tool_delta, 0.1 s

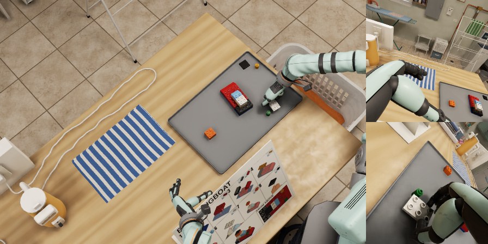R 209 1676 788, -1 100 2, -86 0 -51, 16, tips 14 18 91, 14 58 91, 5 37 55. L -72 1339 367, 43 53 73, 90 -19 -39, 81, tips 13 10 103, 18 -89 104, 3 -90 105. Base. Camera 1701, -7 92 39, 100 8 0

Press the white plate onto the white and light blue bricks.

R483522476498488499485t501509497i502490496m500500498 L500500500i500500500m500500500 B500500500
